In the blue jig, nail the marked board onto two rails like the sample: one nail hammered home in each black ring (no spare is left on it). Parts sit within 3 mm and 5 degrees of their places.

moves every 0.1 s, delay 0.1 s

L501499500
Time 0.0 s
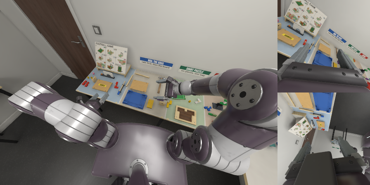C558 R525623330435564540480536409094e552534264 L431650339533527591589460480094e418566283

R501501499500500499500
R505504499501497496500
R510511497503493492500
R516519496504489486500
R524526495506484480500
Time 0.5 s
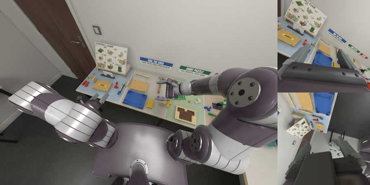C558 R528628330439570536492540409094e552535266 L431650340533527591589460480094e418566283

R532532495508479474500
R540536496509473469500
R549537497510466465500
R557537500511459462500
R563534505511453459500
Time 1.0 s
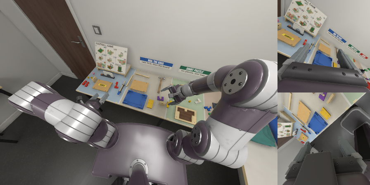C558 R551646328469592526562540433094e556538275 L431650339533527591589460480094e418566283

R567530512511447457500
R566524519511441455500 L500500499
R562519527510436454500
R552514535509432454500
R540511540509429454500
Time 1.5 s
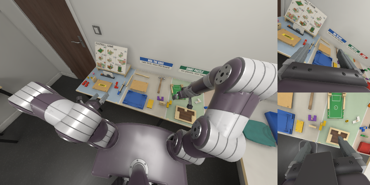C558 R582658340514592536590473534094e562546286 L431650339533527591589460480094e418566283

R525509542510426455500
R507507542510425456500
R489505537511427457500
R476504528513430460500
R472502518514435464500 L500499499
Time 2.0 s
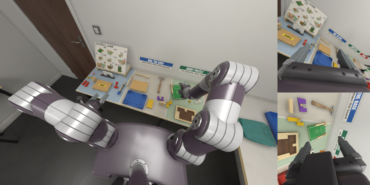C558 R584663360505571570461437567094e570558296 L431650339533527591589460480094e418566283

R476500508514441468500
R483500499513447471500
R488501492512452473500
R492502487511458477500
R493503482509462480500
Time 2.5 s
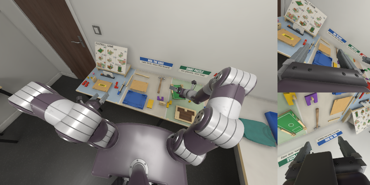C558 R575664360470562573406470486094e579565296 L431650339533527591589460480094e418566283

R495504480508466483500
R497505480507471486500
R498505481506476490500
R499504483504481492500
R499504487503486494500
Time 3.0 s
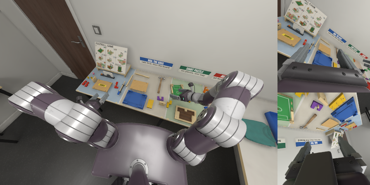C558 R574666351451564560421497439094e584567294 L431650339533527591589460480094e418566283

R499502492502491497500
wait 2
Re485509484
Re485509483
R500499499
hold
Re485509483
R500499499
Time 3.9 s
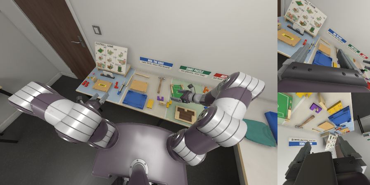C558 R573667349448564557426500433094e585568294 L431650339532527591589460480094e418566283

Re485509483
Re485509483
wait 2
L511505507498506503500
L522511514496512507500
L528514517495515509500
L529513517495515509500
L531513516495515509500
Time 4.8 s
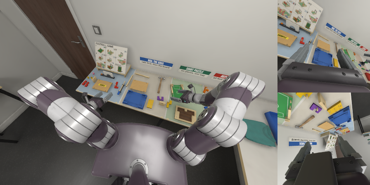C558 R573667349448564557426500433094e585567294 L442656346546536581588468465094e422566292

L533512516496515509500
L536511515497515509500
L537510514498515510461
L538509512498515510500
L540508511499516510460
